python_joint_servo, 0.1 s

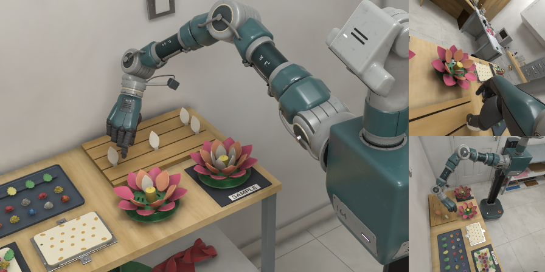R joints -13 112 -42 65 7 66 52, 360 -621 99, 17 -6 -98, 57 82 5, 31, tips 15 15 124, 15 78 126, 6 44 74, -10 40 66, -21 39 60. Torso joints 662. Base. Camera 659 681 1035, -30 -76 -57, -91 40 -5
arm.servo_j([-0.229, 1.957, -0.727, 1.132, 0.121, 1.151, 0.900])
arm.gripper.move(0.031)
arm.move_thumb(0.015, 0.015, 0.124)
arm.move_index(0.015, 0.078, 0.126)
arm.move_middle(0.006, 0.044, 0.074)
arm.move_ring(-0.010, 0.040, 0.066)
arm.move_little(-0.021, 0.039, 0.060)
torso.move(0.662)
base.move(0.000, 0.000, 0.000)

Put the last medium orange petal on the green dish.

arm.servo_j([-0.136, 1.969, -0.885, 1.140, 0.259, 0.968, 1.007])
arm.move_index(0.015, 0.079, 0.126)
